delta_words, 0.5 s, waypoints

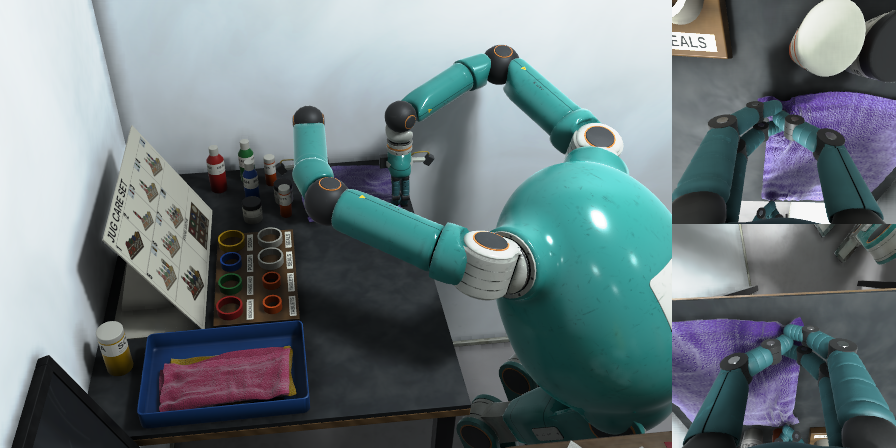R 124 1072 1468, 0 100 -1, 10 -1 -99, 0, tips 0 1 142, 12 8 144, -12 3 145. L -84 1072 1458, 0 100 1, -10 -1 99, 0, tips 0 -4 142, 12 -10 145, -12 -6 145. Base. Camera 1110, -2 61 79, 100 3 0

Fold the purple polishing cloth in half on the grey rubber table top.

R left 3 down 1 away 3 open 37t500471503i500518502m500524502 L right 3 down 1 away 3 open 36t500531503i500484502m500479501 B500500500
